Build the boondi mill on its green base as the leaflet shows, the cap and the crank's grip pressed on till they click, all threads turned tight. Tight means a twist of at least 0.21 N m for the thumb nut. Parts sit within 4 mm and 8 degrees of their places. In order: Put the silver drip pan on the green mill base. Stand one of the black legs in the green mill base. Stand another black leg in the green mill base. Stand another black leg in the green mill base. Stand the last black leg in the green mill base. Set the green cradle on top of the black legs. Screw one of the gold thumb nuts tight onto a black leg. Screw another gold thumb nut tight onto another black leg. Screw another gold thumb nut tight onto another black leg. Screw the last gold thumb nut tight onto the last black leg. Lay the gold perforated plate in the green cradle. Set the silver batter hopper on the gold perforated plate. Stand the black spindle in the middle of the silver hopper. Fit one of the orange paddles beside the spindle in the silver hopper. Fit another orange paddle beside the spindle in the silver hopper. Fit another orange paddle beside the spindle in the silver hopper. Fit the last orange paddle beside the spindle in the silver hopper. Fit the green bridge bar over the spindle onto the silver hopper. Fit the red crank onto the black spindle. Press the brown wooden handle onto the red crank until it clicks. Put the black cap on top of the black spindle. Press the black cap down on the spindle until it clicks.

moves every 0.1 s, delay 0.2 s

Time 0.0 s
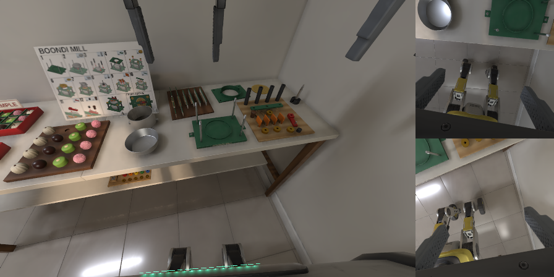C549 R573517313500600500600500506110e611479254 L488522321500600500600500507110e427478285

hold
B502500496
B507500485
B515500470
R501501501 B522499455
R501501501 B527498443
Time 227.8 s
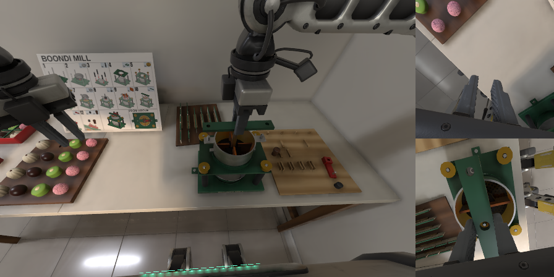C549 R518554311501600500504500400025e589501299 L423557301500600500578500563020e374511249

hold
hold
hold
R500505500e500499500
R500510500e500501501
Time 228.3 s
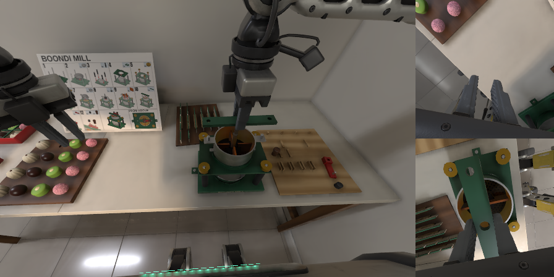C549 R518552311501600500504500400025e588500299 L423558301500600500578500563020e374511249

R500513500e500505502
R500514500e500506502
R500511500
R500509500
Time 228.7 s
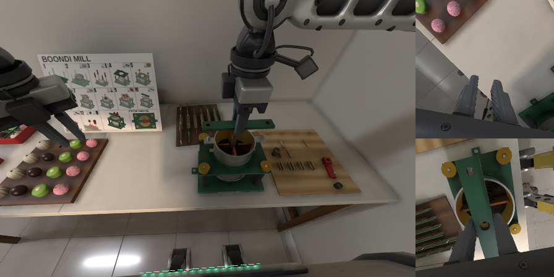C549 R518556311501600500504500400025e588502300 L423558301500600500578500563020e374511249

R500509500
R500509500
R500508500
R500507500
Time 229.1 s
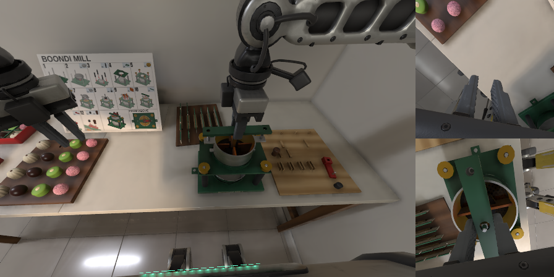C549 R518561311501600500504500400025e589503300 L423558301500600500578500563020e374511249

hold
hold
hold
R500502500
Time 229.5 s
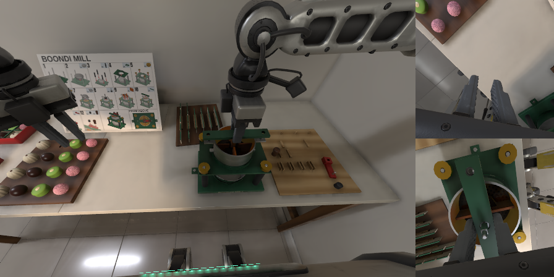C549 R518563311501600500504500400025e589504300 L423558301500600500578500563020e374511249

R501504500
R501506500
R500507500
R500507500
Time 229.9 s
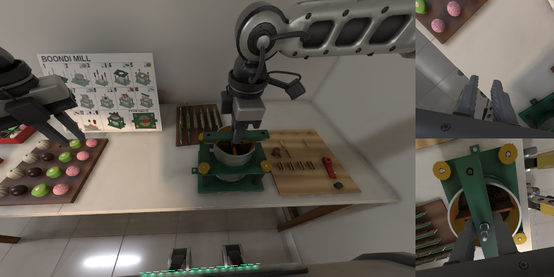C549 R518565311501600500504500400025e589505301 L423558301500600500578500563020e374511249

R500506500
hold
R500501500
hold
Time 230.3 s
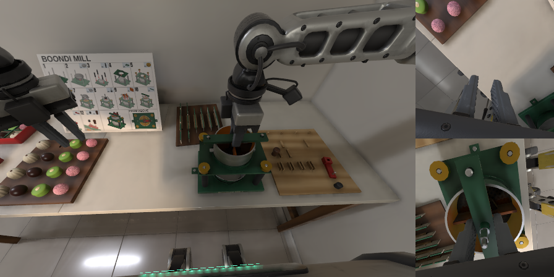C549 R518567311500600500504500400025e589506301 L423558301500600500578500563020e374511249

R500501500
R500501500500500499512
hold
hold
hold
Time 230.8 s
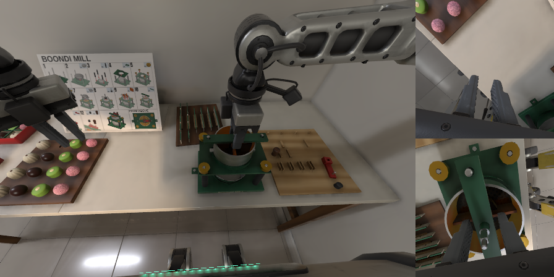C549 R518567311501600500504500400037e589506301 L423558301500600500578500563020e374511249

R500499500
R500492500
R501483500
R505470501500503500500
R511462501500507500500
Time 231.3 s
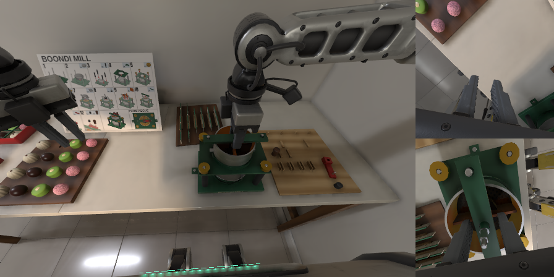C549 R518565310501600500504500400037e589505300 L423558301500600500578500563020e374511249

R524470501500514500500e520487483
R537487503500521500500e531495477
R548506504500527500500
R554519504500530500500
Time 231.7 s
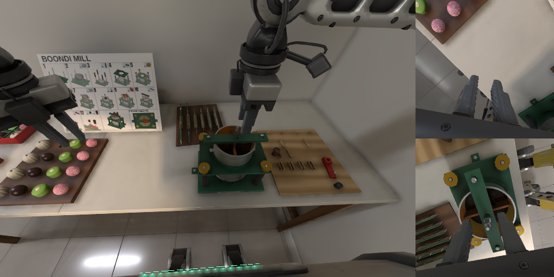C549 R525552311501600500489500401037e597500294 L423558301500600500578500563020e374511249

R556524504500532500500
R556525504500532500500
R556525504500532500500
R556525504500532500500
